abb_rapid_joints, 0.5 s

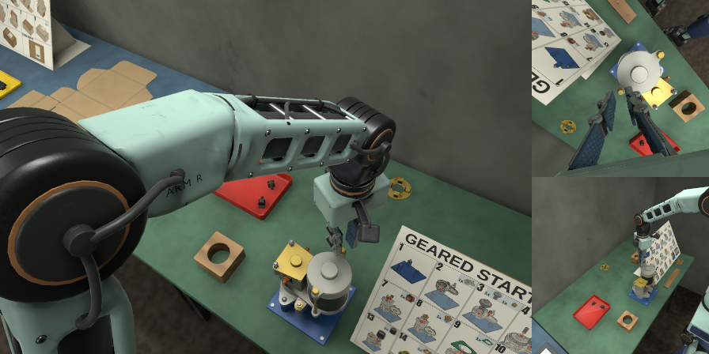R joints -19 20 -28 108 11 55 107, 476 -31 1090, -1 -1 -100, -87 50 0, 20. Torso joints 442. Base. Camera 163 -159 1719, 45 42 -79, 58 -81 -10
MoveAbsJ [-19.4,20.3,-27.8,107.6,10.9,55.1,106.7], vmax, fine, tool0;
g_MoveTo 20.4;
Set_torso [442.2];
Set_base [0.0,0.0,0.0];

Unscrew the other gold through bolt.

MoveAbsJ [-20.4,22.3,-29.1,108.2,13.2,53.5,115.4], vmax, fine, tool0;
Set_base [-0.1,0.1,0.0];
